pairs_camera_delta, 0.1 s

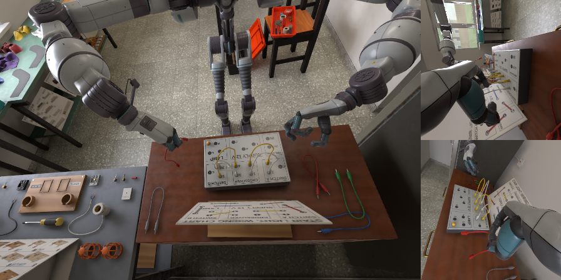R -141 19 684, 15 49 86, 87 35 -35, 0, tips 25 49 133, 28 63 135, 9 56 78. L 318 14 670, -26 95 14, 91 29 -28, 28, tips 24 -24 134, 24 -92 135, 9 -54 93. Base. Camera 799, -16 -48 -86

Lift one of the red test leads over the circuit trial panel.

R: position x=+4 y=-24 z=-14 rotation rx=+0.4 ry=+0.0 rz=-0.2 thumb thumb_x=+2 thumb_y=+15 thumb_z=-9 index index_x=+3 index_y=-14 index_z=-10 middle middle_x=+0 middle_y=+0 middle_z=+0 | L: position x=+0 y=+0 z=-1 grip=+1 thumb thumb_x=+0 thumb_y=+1 thumb_z=+1 index index_x=+0 index_y=+0 index_z=+0 middle middle_x=+0 middle_y=+0 middle_z=+0 | base forward=+0 left=+0 turn_left=+0.0
